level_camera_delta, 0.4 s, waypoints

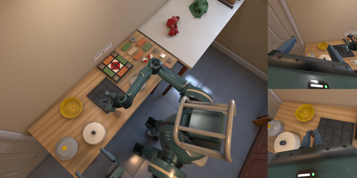R -115 974 282, -70 69 16, 22 0 97, 15. L -101 676 -45, -77 24 60, 64 38 66, 110. Base. Camera 1144, 9 93 37, 100 -9 0

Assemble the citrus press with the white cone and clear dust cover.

R455504359500481501497 L500500500500500500500 B500500500
